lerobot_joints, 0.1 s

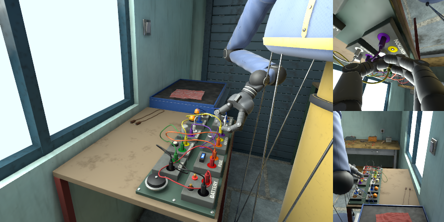R joints -2 52 -92 138 72 -44 -100, 290 -147 84, 62 21 -75, -46 88 -14, 0, tips 0 -10 159, 15 -1 157, -15 17 162. Torso joints 928. Base. Camera 600 580 453, -10 -93 -36, -99 10 1
{"j1.pos": -2.4, "j2.pos": 51.5, "j3.pos": -92.3, "j4.pos": 138.0, "j5.pos": 71.5, "j6.pos": -43.9, "j7.pos": -99.6, "grip.pos": 0, "thumb_x.pos": 0.0, "thumb_y.pos": -10.3, "thumb_z.pos": 158.7, "index_x.pos": 15.2, "index_y.pos": -1.2, "index_z.pos": 157.2, "middle_x.pos": -15.2, "middle_y.pos": 17.3, "middle_z.pos": 162.1, "t1.pos": 928.5, "forward.pos": 0.0, "left.pos": 0.0, "turn_left.pos": 0.0}

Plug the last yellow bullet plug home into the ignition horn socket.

{"j1.pos": -3.9, "j2.pos": 51.6, "j3.pos": -90.4, "j4.pos": 137.5, "j5.pos": 69.8, "j6.pos": -43.8, "j7.pos": -98.8, "grip.pos": 0, "thumb_x.pos": 0.0, "thumb_y.pos": 6.7, "thumb_z.pos": 146.8, "index_x.pos": 15.2, "index_y.pos": -8.2, "index_z.pos": 152.2, "middle_x.pos": -15.2, "middle_y.pos": -3.7, "middle_z.pos": 151.1, "t1.pos": 929.3, "forward.pos": -0.1, "left.pos": -0.1, "turn_left.pos": 0.0}
